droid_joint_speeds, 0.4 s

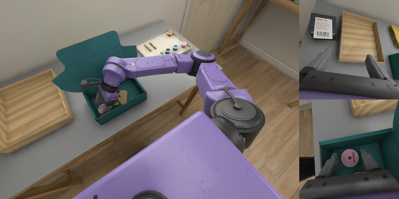R joints 67 40 105 116 63 76 -40, 422 17 47, 0 56 -83, 100 -1 0, 62. L joints 55 123 124 131 100 39 -3, 443 418 177, 71 -20 -68, -12 -98 16, 94. Torso joints 658. Base. Camera 104 -36 555, 40 -26 -88, -55 -84 0

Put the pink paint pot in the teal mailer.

[0.05, 0.34, 0.13, 0.30, -0.18, 0.05, 0.64, 0.34, 0.00, 0.00, 0.00, 0.00, 0.00, 0.00, 0.00, 0.00, 0.000, 0.000, 0.000, 0.000]
